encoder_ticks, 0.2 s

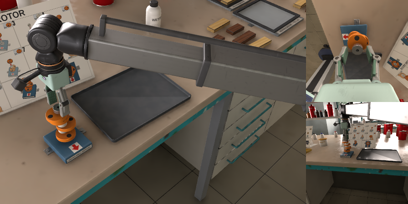R joints 50 97 248 248 1 -96 131, 669 -724 1055, 3 0 -100, -2 -100 0, 52. Torso joints 669. Base. Camera 994 -50 1746, -53 -50 -69, -72 70 4
2614,3157,248,248,2064,950,3542,52,669,0,0,2048

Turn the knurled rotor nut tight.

2630,3176,236,236,2129,990,3534,52,669,0,0,2048
